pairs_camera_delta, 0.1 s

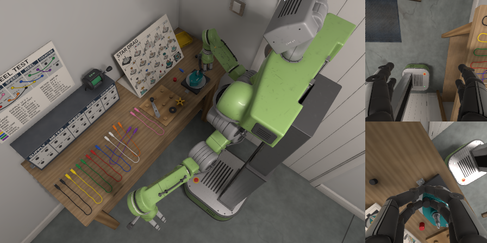R 131 -320 1564, -5 47 88, 31 85 -43, 0, tips 18 -7 143, 18 4 142, -18 14 147, -18 -14 146. L -145 374 1062, -5 46 89, -79 -57 25, 126, tips 18 74 147, 18 -74 147, -18 -74 147, -18 74 147. Base. Camera 1309, 4 -47 -88

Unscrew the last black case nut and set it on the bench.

R: position x=-4 y=-7 z=+3 rotation rx=+1.5 ry=-13.7 rz=-26.3 grip=+6 thumb thumb_x=+0 thumb_y=-6 thumb_z=+2 index index_x=+0 index_y=+7 index_z=+3 middle middle_x=+0 middle_y=-4 middle_z=-2 ring ring_x=+0 ring_y=+4 ring_z=-2 | L: position x=+0 y=+0 z=+0 | base forward=+0 left=+0 turn_left=+0.0
